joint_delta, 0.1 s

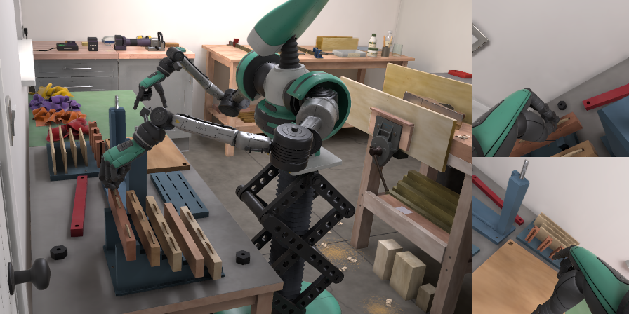R joints 3 51 34 124 61 -95 8, 414 -419 218, -1 1 -100, 100 2 -1, 72, tips 15 -12 123, 15 106 123, 6 44 74, -10 40 66, -22 39 59. L joints 86 51 -75 92 56 -62 52, 641 214 191, 10 -11 -99, -99 -7 -9, 0, tips 15 -42 123, 24 -49 125, 6 -52 124, -10 -41 62, -21 -40 55. Torso joints 241. Base. Camera 794 1398 737, -36 -86 -36, -93 36 6

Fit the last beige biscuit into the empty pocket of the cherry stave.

R502502497499500501502499t500501500i500500500m500500500l500500500 L495499497496499502500500t501494498i499501498m500502499r500500500l501501500 B500500500
